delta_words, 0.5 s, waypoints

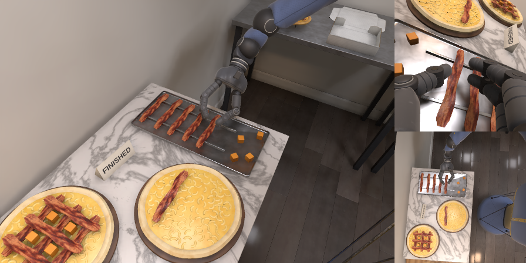R 93 630 676, -41 59 -70, -91 -30 29, 26, tips 0 -25 177, 15 23 178, -15 24 178. Base. Camera 702, 5 72 69, 100 -6 0

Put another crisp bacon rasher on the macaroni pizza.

R left 4 down 32 near 8 tipaway 0 close 1t500500500i500500500m500501500 B500500501
